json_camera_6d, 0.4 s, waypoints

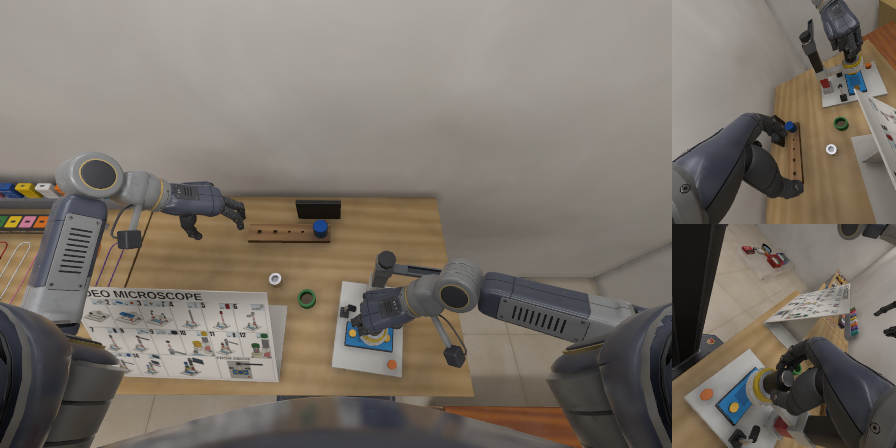R 87 221 649, -1 45 89, -99 14 -8, 28, tips 15 24 124, 24 67 125, 6 67 125, -10 43 56, -22 42 51. L -248 9 629, 0 49 87, -93 32 -18, 72, tips 15 -3 125, 24 -90 126, 6 -90 126, -10 -40 66, -22 -39 59. Base. Head 0 60. Camera 853, 0 -49 -87
{"right": {"position": [0.087, 0.221, 0.649], "rotation": [0.158, 0.880, -0.448, -0.987, 0.138, -0.079], "gripper": 0.028, "thumb": [0.015, 0.024, 0.124], "index": [0.024, 0.067, 0.125], "middle": [0.006, 0.067, 0.125], "ring": [-0.010, 0.043, 0.056], "little": [-0.022, 0.042, 0.051]}, "left": {"position": [-0.248, 0.009, 0.629], "rotation": [0.364, 0.811, -0.458, -0.931, 0.316, -0.181], "gripper": 0.072, "thumb": [0.015, -0.003, 0.125], "index": [0.024, -0.090, 0.126], "middle": [0.006, -0.090, 0.126], "ring": [-0.010, -0.040, 0.066], "little": [-0.022, -0.039, 0.059]}, "base": [0.000, 0.000, 0.000], "head": [0.000, 1.052]}

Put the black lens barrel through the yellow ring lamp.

{"right": {"position": [0.087, 0.220, 0.648], "rotation": [0.158, 0.880, -0.448, -0.987, 0.137, -0.079], "gripper": 0.033, "thumb": [0.016, 0.021, 0.125], "index": [0.024, 0.070, 0.126], "middle": [0.006, 0.070, 0.126], "ring": [-0.011, 0.042, 0.056], "little": [-0.021, 0.041, 0.052]}, "left": {"position": [-0.248, 0.009, 0.629], "rotation": [0.364, 0.811, -0.458, -0.931, 0.316, -0.181], "gripper": 0.072, "thumb": [0.015, -0.004, 0.125], "index": [0.024, -0.090, 0.126], "middle": [0.006, -0.091, 0.126], "ring": [-0.010, -0.040, 0.067], "little": [-0.021, -0.039, 0.059]}, "base": [0.000, 0.000, 0.000], "head": [0.002, 1.051]}
